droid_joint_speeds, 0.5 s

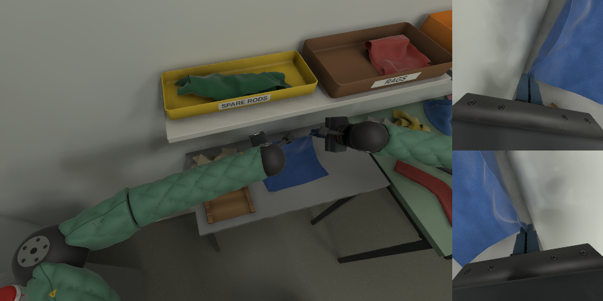R joints 80 54 -81 120 50 -67 -16, 804 -190 114, 67 17 -73, 75 -12 66, 2. L joints 91 38 -94 117 47 -73 4, 798 30 114, 67 -13 -73, -74 -17 -65, 2. Torso joints 504. Base. Camera 417 211 748, 52 -9 -85, -21 -98 -3

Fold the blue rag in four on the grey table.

[0.00, -0.01, 0.00, -0.01, 0.00, 0.00, 0.00, 1.00, 0.00, 0.00, 0.00, -0.01, 0.00, 0.00, 0.00, 1.00, 0.000, 0.000, 0.000, 0.000]
